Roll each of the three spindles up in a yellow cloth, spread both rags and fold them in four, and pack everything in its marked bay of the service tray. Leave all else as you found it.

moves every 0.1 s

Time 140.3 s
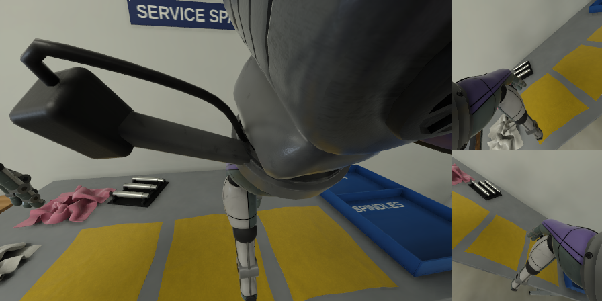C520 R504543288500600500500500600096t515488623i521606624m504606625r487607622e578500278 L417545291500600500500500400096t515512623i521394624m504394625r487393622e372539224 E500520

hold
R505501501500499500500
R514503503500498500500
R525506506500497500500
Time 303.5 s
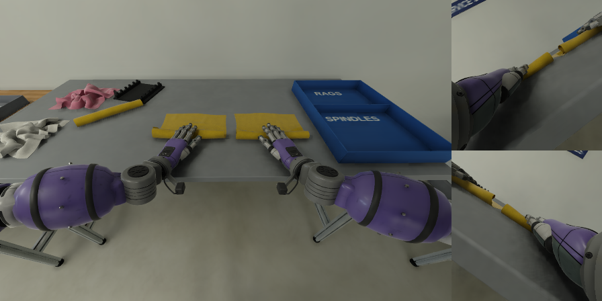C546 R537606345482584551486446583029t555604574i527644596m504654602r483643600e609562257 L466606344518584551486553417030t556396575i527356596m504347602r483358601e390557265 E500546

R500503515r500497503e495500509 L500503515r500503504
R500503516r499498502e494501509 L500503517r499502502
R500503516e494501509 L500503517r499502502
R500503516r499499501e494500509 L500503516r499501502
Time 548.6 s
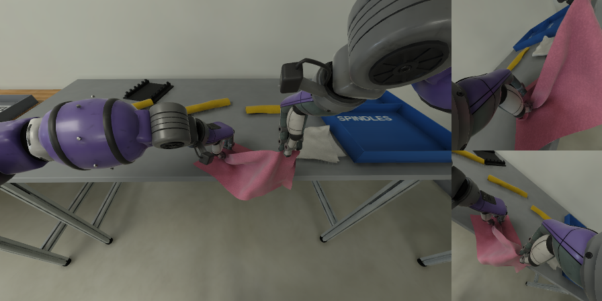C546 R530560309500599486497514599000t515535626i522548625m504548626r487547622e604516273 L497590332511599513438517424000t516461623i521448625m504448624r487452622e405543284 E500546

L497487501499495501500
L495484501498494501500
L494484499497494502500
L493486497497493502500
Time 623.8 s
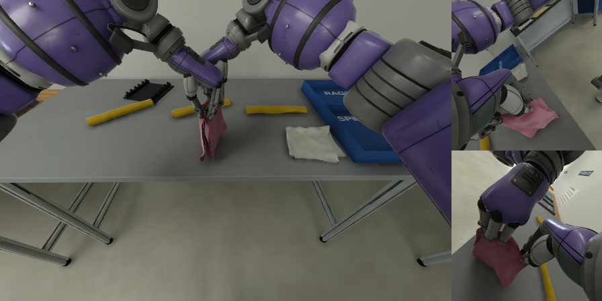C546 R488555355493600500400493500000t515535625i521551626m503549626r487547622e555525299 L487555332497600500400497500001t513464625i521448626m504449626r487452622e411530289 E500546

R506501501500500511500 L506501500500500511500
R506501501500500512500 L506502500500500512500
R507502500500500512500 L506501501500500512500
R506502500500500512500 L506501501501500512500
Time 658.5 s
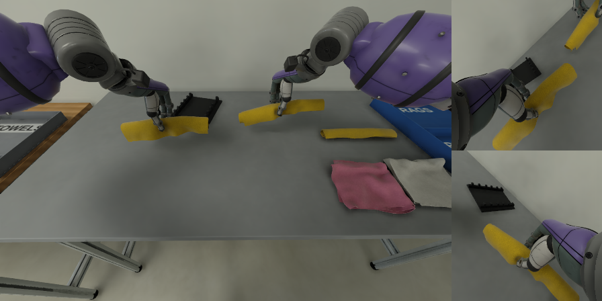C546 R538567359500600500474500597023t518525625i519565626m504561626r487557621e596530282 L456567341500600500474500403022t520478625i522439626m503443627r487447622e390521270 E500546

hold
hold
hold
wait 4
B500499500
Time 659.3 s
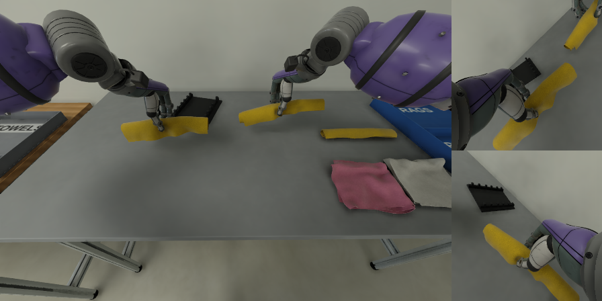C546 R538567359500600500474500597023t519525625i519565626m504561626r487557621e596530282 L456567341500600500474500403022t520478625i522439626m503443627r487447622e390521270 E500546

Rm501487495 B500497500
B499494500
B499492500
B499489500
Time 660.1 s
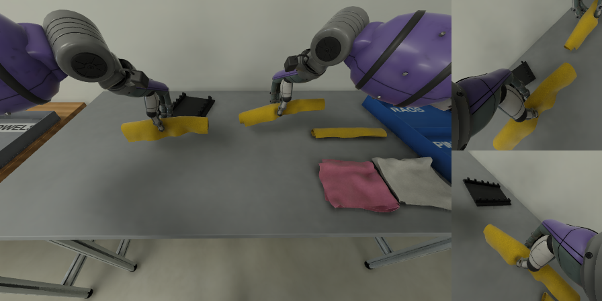C546 R538567359500600500474500597023t519525625i519565626m504561626r487557621e596530282 L456567341500600500474500403022t520478625i522439626m503443627r487447622e389521270 E500546

Ri501475490 B498479500
B498477500
B497475500
B497472500
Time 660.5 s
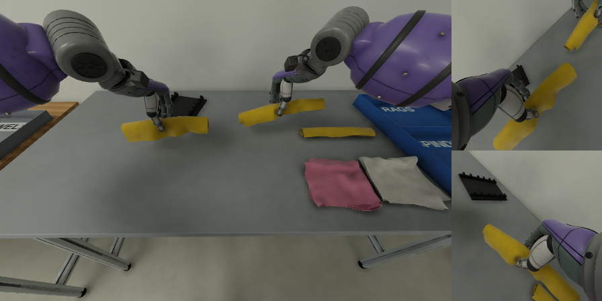C546 R538567359500600500474500597023t519525625i520565626m504561626r487557621e595530282 L456567341500600500474500403022t520478625i522439626m503443627r487447622e389521270 E500546

B497471500
B497469500
R500498500 B497468500
B497466500
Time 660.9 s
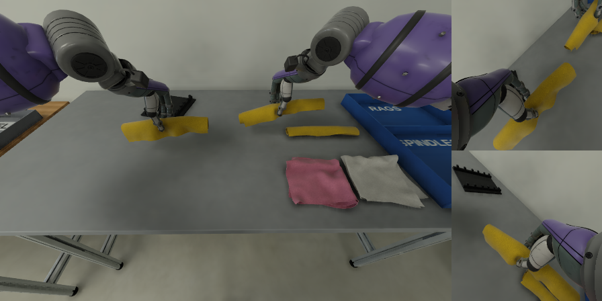C546 R538567359500600500474500597023t519525625i520565626m504561626r487557621e595530282 L456567341500600500474500403022t520478625i522439626m503443627r487447622e388521270 E500546

B496466501
B496464501
B496463500
B496462500
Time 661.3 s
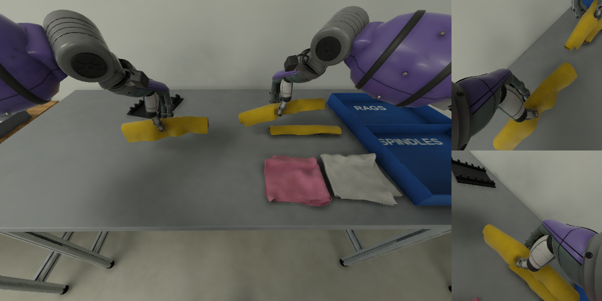C546 R538567359500600500474500597023t519525625i520565626m504561626r487557621e594530282 L456567341500600500474500403022t520478625i522439626m503443627r487447622e388521270 E500546

B496461500
B496460500
B496460500
B496459500
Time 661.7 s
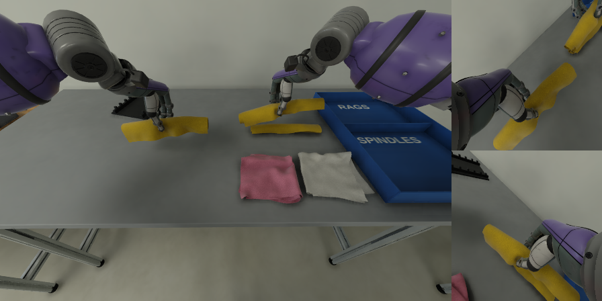C546 R538567359500600500474500597023t519525625i520565626m504561626r487557621e594530282 L456567341500600500474500403022t520478625i522440626m503443627r487447622e388521270 E500546

B496459500
B496458500
B495458500
B495459500
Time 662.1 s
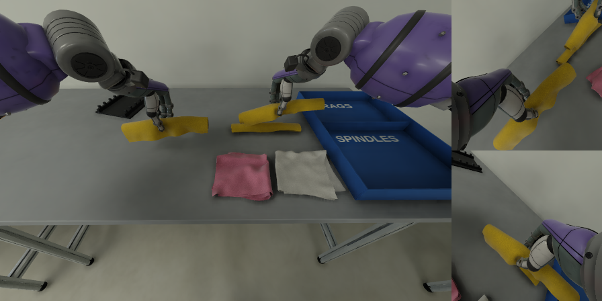C546 R538567359500600500474500597023t519525625i520565626m504561626r487557621e594530282 L456567341500600500474500403022t520478625i522440626m503443627r487447622e387521270 E500546

B496459500
B496459501
L500498500 B496459501
B496460500
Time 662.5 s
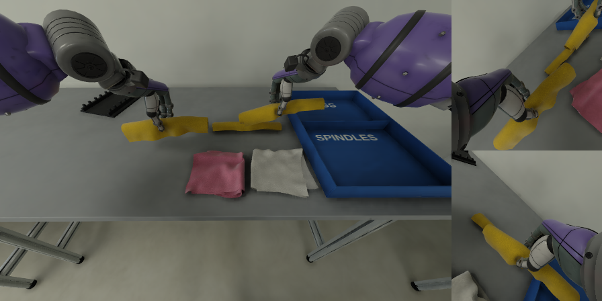C546 R538567359500600500474500597023t519525625i520565626m504561626r487557621e594530282 L456567341500600500474500403022t520478625i522440626m503443627r487447622e388521270 E500546

B496461500
B496462500
B496463500
B496464500
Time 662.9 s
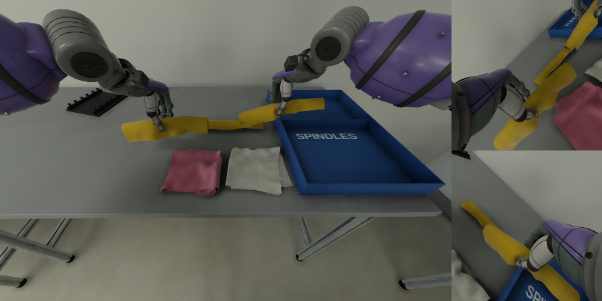C546 R538567359500600500474500597023t519525625i520565626m504561626r487557621e596530282 L456567341500600500474500403022t520478625i522440626m503443627r487447622e390521270 E500546

B497465500
B497466500
B497468500
B496470500
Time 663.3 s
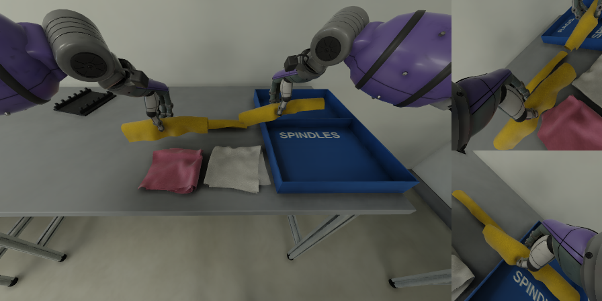C546 R538567359500600500474500597023t519525625i520565626m504561626r487557621e595530282 L456567341500600500474500403022t521478625i522440626m503443627r487447622e388521270 E500546

B497471500
B497472500
B497474500
B497476500
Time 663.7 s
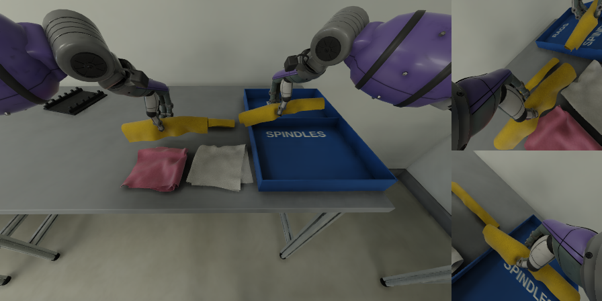C546 R538567359500600500474500597023t519525625i520565626m504561626r487557621e595530282 L456567341500600500474500403022t521478625i522440626m503443627r487447622e388521270 E500546

B498479500
B498481501
B499483501
B499485500
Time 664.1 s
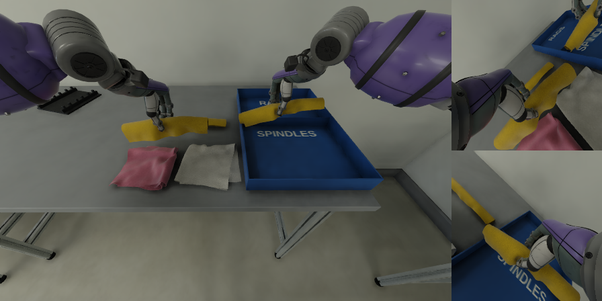C546 R538567359500600500474500597023t519525625i520565626m504561626r487557621e596530282 L456567341500600500474500403022t521478625i522440626m503443627r487447622e390521270 E500546

B499487499
B499490500
B499492500
B499494500
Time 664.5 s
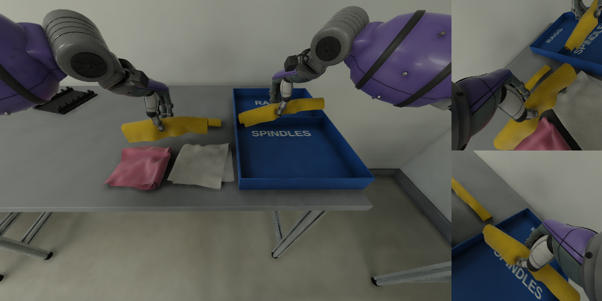C546 R538567359500600500474500597023t519525625i520565626m504561626r487557621e596530282 L456567341500600500474500403022t521478625i522440626m503443627r487447622e390521270 E500546

B499496500
hold
hold
hold
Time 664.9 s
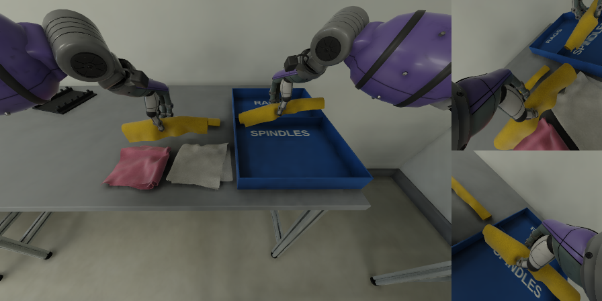C546 R538567359500600500474500597023t519525625i520565626m504561626r487557621e596530282 L456567341500600500474500403022t521478625i522440626m503443627r487447622e390521270 E500546

hold
hold
hold
hold
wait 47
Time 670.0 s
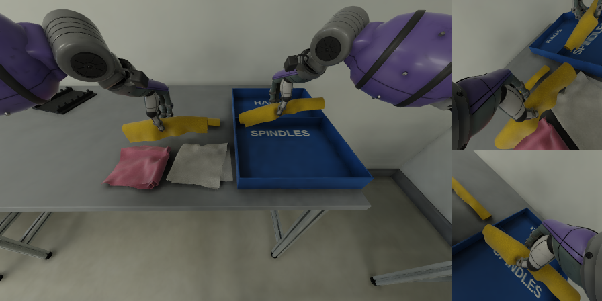C546 R538567359500600500474500597023t519525625i520565626m504561626r487557621e596530282 L456567341500600500474500403022t521478625i522440626m503443627r487447622e390521270 E500546

R503501501500500501500
R506504502499500503500
R509508503499501504500
R512510504499501505500
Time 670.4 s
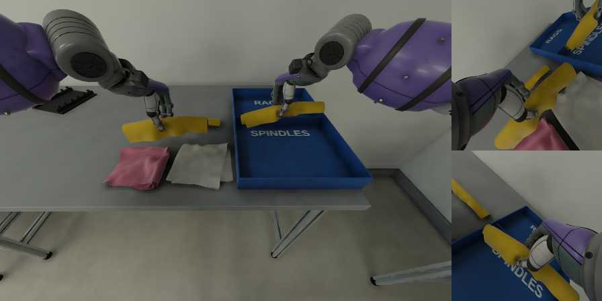C546 R540569360497600499474500597023t519525625i520565626m504561626r487557621e597532281 L456567341500600500474500403022t521478625i522440626m503443627r487447622e390521270 E500546

R512512505499500506500
R511513505499500506500
R507514503499500505500
R505515502
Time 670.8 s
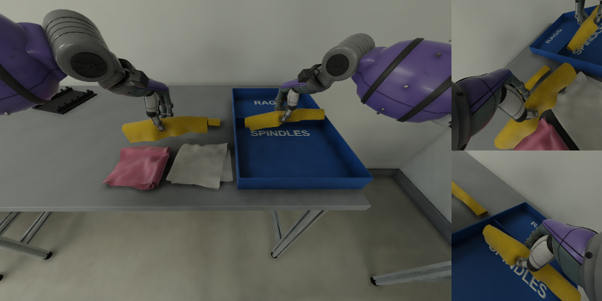C546 R544576362489599497475500597023t519525625i520565626m504561626r487557621e599536279 L456567341500600500474500403022t521478625i522440626m503443627r487447622e390521270 E500546

R502516500500500502500
R501516500500500502500
R500517497500500501500
R500515494500500498500
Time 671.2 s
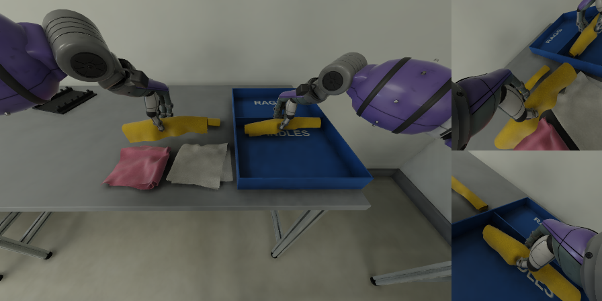C546 R544584361488599497474500597023t519525625i520565626m504561626r487557621e600539278 L456567341500600500474500403022t521478625i522440626m503443627r487447622e390521270 E500546

R499514491501500496500
R499512489501500496500
R499510490501500496500e504500496
R500507492e503499497
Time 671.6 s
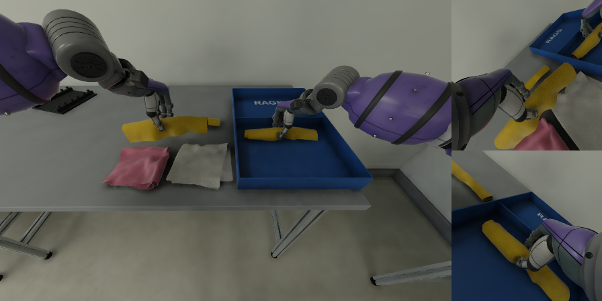C546 R544589358493600498474500597023t519525625i520565626m504561626r487557621e601541277 L456567341500600500474500403022t521478625i522440626m503443627r487447622e390521270 E500546

R500503496e501499499
R500501498500500499500
hold
hold
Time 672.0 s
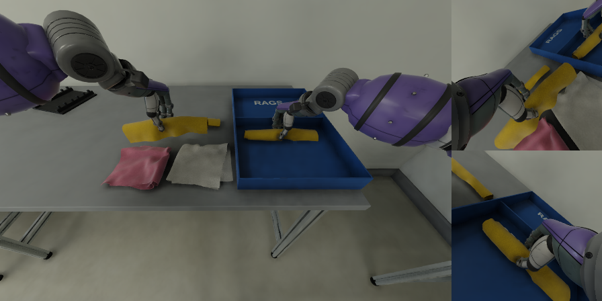C546 R544590357495600499475500597023t519525625i520565626m504561626r487557621e602541276 L456567341500600500474500403022t521478625i522440626m503443627r487447622e390521270 E500546

hold
R500500499
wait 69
R500502499t500540484i500476491m500488494r501498499
Rt498526492i500487496m500496497r500504500
Rt496506498i501502499m500507499r500511501
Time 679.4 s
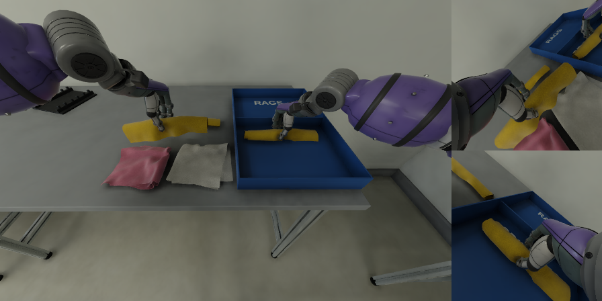C546 R544590357495600499475500597023t519525625i520565626m503561626r488558621e602541276 L456567341500600500474500403022t521478625i522440626m503443627r487447622e390521270 E500546

Rt496495499i501509499m501512499r500511500
Rt496493499i501508499m501512499r500512500
Rt498491500i500507500m500508500r500508500
Rt499496500i500502500m500502500
